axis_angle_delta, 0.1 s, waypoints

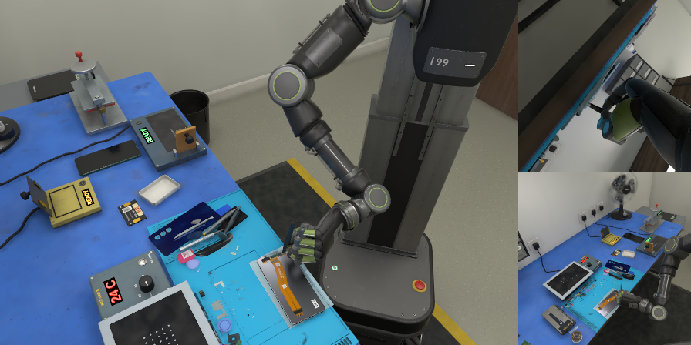R 425 -266 811, 18 -98 -8, 98 18 3, 0, tips 18 42 98, 22 56 96, 7 50 61, -12 48 55, -26 45 51. Camera 934 -178 1502, -70 -19 -69, -26 97 -1

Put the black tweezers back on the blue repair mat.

position: -0.1 0.1 -0.2; rotation: 0.20 -0.23 -0.95 0.3; thumb: 0.4 1.2 -0.6; index: 0.4 -1.4 -1.5; middle: 0.0 0.0 0.0; ring: 0.0 -0.1 0.2; little: 0.0 0.0 0.1
